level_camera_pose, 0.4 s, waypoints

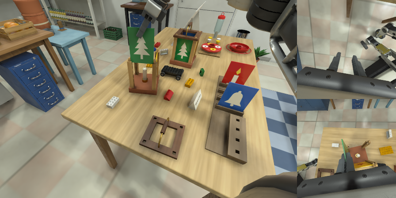R -32 184 541, -50 86 8, 16 0 99, 2. L -443 262 108, 0 100 1, 86 0 -51, 36. Base. Head -20 45. Camera 1264, 0 71 71, 100 0 0
R492546385450586508516500599002 L389565277500600501586500449036 B500500500 E500500

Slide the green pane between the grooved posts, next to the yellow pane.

R492569385450586508516500599000
